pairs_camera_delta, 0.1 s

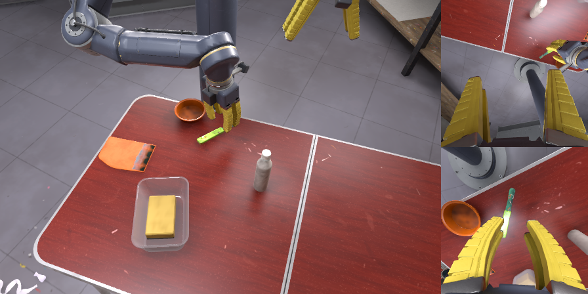R 8 -77 952, 7 57 82, 67 59 -46, 43. L 217 -245 731, -1 61 79, -100 3 -3, 110. Camera 778, 0 -61 -79

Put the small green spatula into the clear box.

R: position x=-23 y=-1 z=-1 rotation rx=-2.0 ry=+1.6 rz=+7.0 grip=-1 | L: position x=+0 y=+0 z=+0
